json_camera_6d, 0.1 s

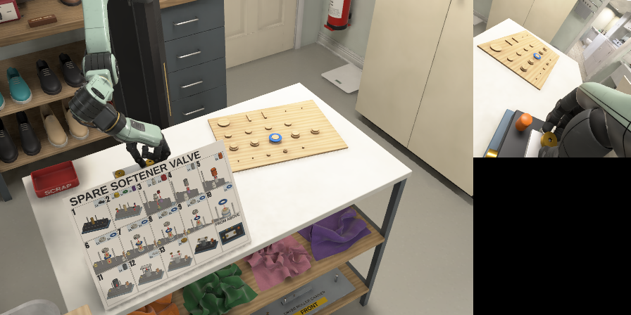R -248 10 1337, 1 75 66, 97 -17 18, 19, tips 20 37 149, 31 76 150, 7 75 150, -14 52 67. Base. Camera 1042, -1 -75 -66
{"arm": {"position": [-0.248, 0.010, 1.337], "rotation": [-0.244, -0.638, 0.730, 0.970, -0.166, 0.179], "gripper": 0.019, "thumb": [0.020, 0.037, 0.149], "index": [0.031, 0.076, 0.150], "middle": [0.007, 0.075, 0.150], "ring": [-0.014, 0.052, 0.067]}, "base": [0.000, 0.000, 0.000]}

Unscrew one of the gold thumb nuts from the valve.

{"arm": {"position": [-0.248, 0.009, 1.337], "rotation": [-0.063, -0.658, 0.750, 0.998, -0.047, 0.043], "gripper": 0.020, "thumb": [0.020, 0.036, 0.149], "index": [0.031, 0.076, 0.149], "middle": [0.007, 0.075, 0.150], "ring": [-0.014, 0.051, 0.068]}, "base": [0.000, 0.000, 0.000]}
